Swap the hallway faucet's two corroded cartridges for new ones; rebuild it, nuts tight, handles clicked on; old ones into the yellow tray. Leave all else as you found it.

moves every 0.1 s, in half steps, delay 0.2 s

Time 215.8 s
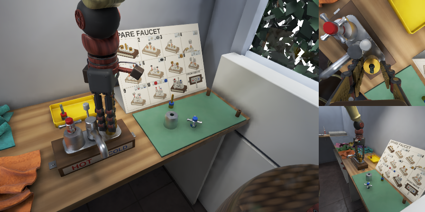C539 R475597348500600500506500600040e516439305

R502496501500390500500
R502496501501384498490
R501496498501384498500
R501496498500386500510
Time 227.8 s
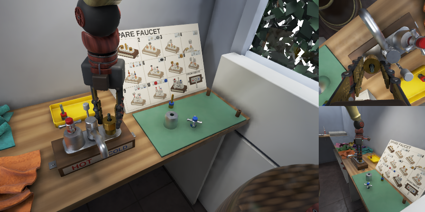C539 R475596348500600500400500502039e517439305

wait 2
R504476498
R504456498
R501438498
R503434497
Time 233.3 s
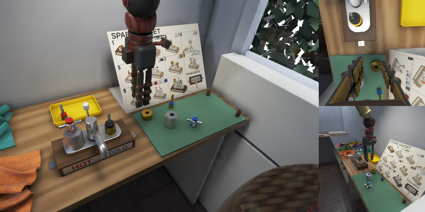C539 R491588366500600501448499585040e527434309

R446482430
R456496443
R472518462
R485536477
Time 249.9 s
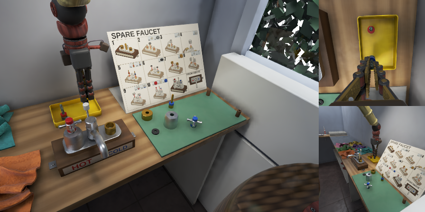C539 R447603383500600500448500585007e502464323

R504496498
hold
R504500498
R505504497
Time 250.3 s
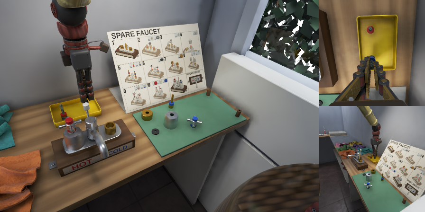C539 R447603383500600500448500585007e502464323

R504506495
R503506497
R501506498
R504506498
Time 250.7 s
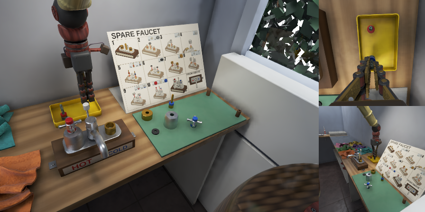C539 R448605382500600500448500585007e502465323

R504506498
R503506500
R501506498
R501506498500500500500
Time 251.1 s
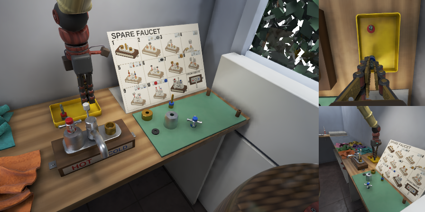C539 R448607382500600500448500585007e502467324

R501506498
R503506497
R503506497
R504508498
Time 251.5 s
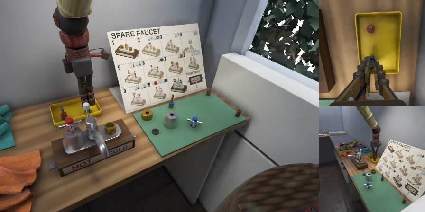C539 R448609382500600500448500585007e501468324

R504508498
R503496497
hold
R501496498
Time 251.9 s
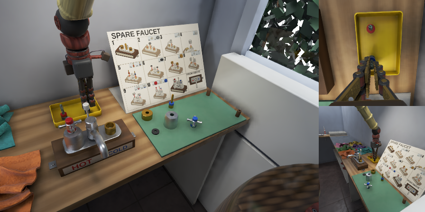C539 R448610382500600500448500585007e501469324

hold
hold
R504496498
R504496498500500500517
hold
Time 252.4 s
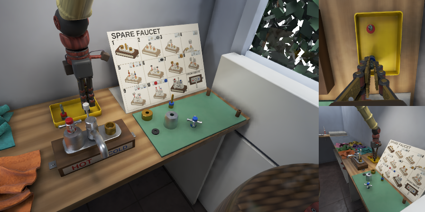C539 R448610382500600500448500585007e501469324

hold
hold
hold
hold
hold
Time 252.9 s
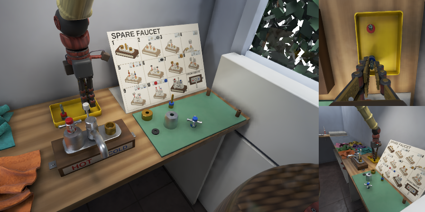C539 R448610382500600500448500585018e501469324

hold
R503476500
R504456498
R501444498
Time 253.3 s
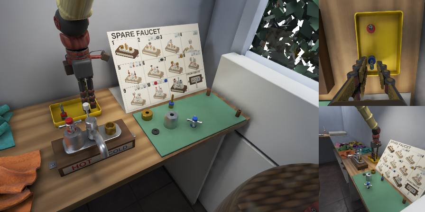C539 R448610382501600500448501585024e501468324

R505448497500500500509
R517458495
R533468494
R562478491
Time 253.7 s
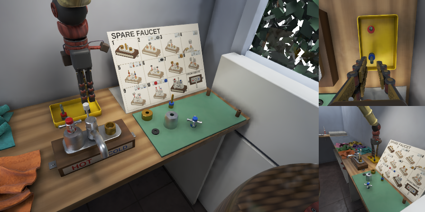C539 R448600382500600500448500585024e504461322

R586482490
R603486491
R609488496
R611492503
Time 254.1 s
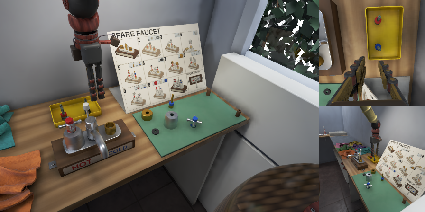C539 R461597381500600500448500585033e512452321

R612494508
R611496513
R609494518
R609496524
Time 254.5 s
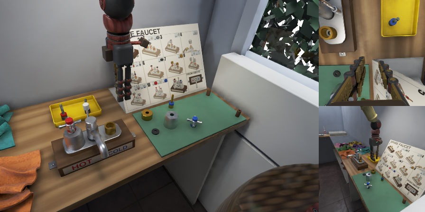C539 R481596381500600500448500585033e521448322

R607496530
R603500535
R596500537
R582500536
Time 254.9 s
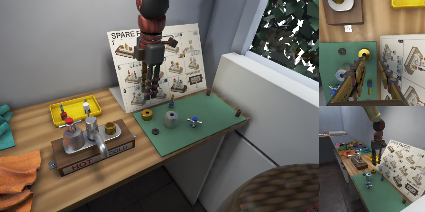C539 R506595387500600500448500585033e536444326

R569500533
R550502527501498498500
R538504520
R521502512
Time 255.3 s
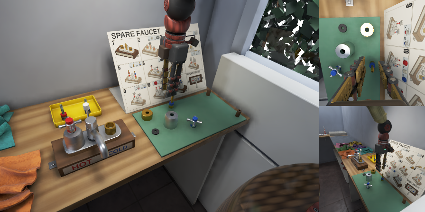C539 R521596394500600500448500585033e542445329

hold
hold
hold
R503496497
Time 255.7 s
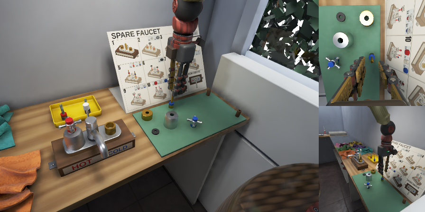C539 R526597397500600500447500585033e545447331

R503498497
R501510498
R500526497
R500540497
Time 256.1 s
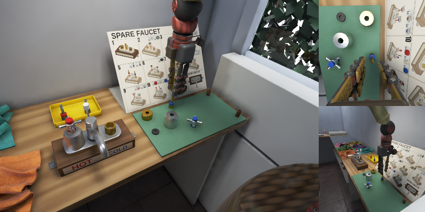C539 R525597397500600500447500585033e544447331

R501544498
R501542498
R503538497
R501530498
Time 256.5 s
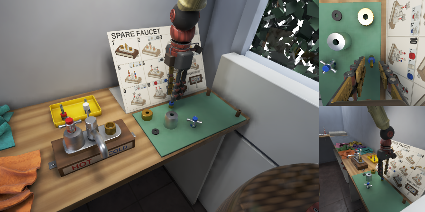C539 R525606397500600500447501585033e543453335

R503522497500500500481
hold
R503500500
R503496500
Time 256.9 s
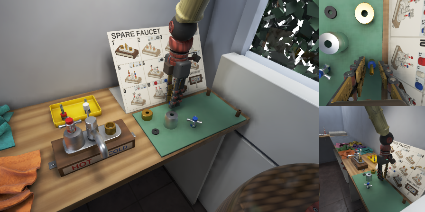C539 R525613397501600499447501585033e542457337

hold
hold
hold
hold
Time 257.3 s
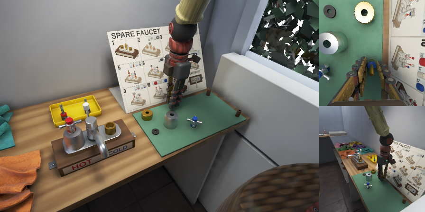C539 R525613397500600500447501585019e542457337

hold
R501496498500500500493
R501496498500500500504
hold
